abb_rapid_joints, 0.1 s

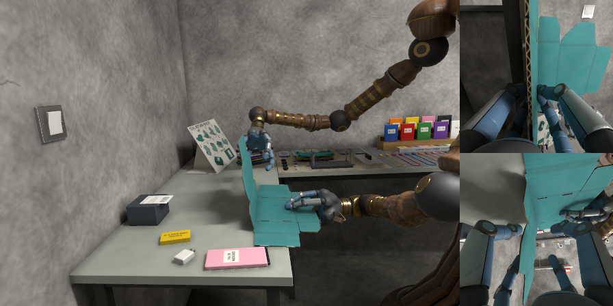R joints 46 49 -63 81 92 -83 -106, 755 -140 943, 1 79 -62, -62 49 61, 85, tips 0 -52 179, 52 0 179, 0 52 179, -53 0 179. L joints 33 41 -128 94 -55 -92 -24, 640 -1 800, 100 3 0, -2 71 71, 2, tips 0 10 179, 12 -1 179, 1 -12 178, -10 0 178. Torso joints 356. Base. Camera 701 992 1236, 14 -97 -21, -99 -13 -8
T_ROB_R: MoveAbsJ [45.7,49.1,-63.0,80.7,91.8,-83.2,-106.2], vmax, fine, tool0;
T_ROB_R: g_MoveTo 85.1;
T_ROB_R: Set_thumb [0.0,-52.2,178.6];
T_ROB_R: Set_index [52.2,0.2,179.0];
T_ROB_R: Set_middle [-0.3,52.5,178.9];
T_ROB_R: Set_ring [-52.8,-0.2,179.0];
T_ROB_L: MoveAbsJ [32.9,41.5,-128.0,94.0,-55.5,-91.6,-24.2], vmax, fine, tool0;
T_ROB_L: g_MoveTo 2.3;
T_ROB_L: Set_thumb [0.0,10.0,178.9];
T_ROB_L: Set_index [11.7,-0.7,178.6];
T_ROB_L: Set_middle [0.6,-11.9,178.3];
T_ROB_L: Set_ring [-10.0,0.3,177.6];
Set_torso [355.7];
Set_base [0.0,0.0,0.0];

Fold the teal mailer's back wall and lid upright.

T_ROB_R: MoveAbsJ [45.9,49.1,-63.6,80.8,91.7,-83.2,-101.2], vmax, fine, tool0;
T_ROB_R: g_MoveTo 97.5;
T_ROB_R: Set_thumb [0.0,-58.8,178.8];
T_ROB_R: Set_index [58.6,0.2,179.0];
T_ROB_R: Set_middle [-0.3,58.7,178.9];
T_ROB_R: Set_ring [-59.1,-0.2,179.0];
T_ROB_L: MoveAbsJ [32.9,41.4,-128.0,94.0,-55.5,-91.6,-24.1], vmax, fine, tool0;
T_ROB_L: g_MoveTo 0.0;
T_ROB_L: Set_thumb [2.0,-14.1,162.8];
T_ROB_L: Set_index [-20.3,11.2,154.6];
T_ROB_L: Set_middle [-7.4,17.0,157.8];
T_ROB_L: Set_ring [26.0,-1.7,147.6];
Set_base [-0.1,-0.1,0.0];
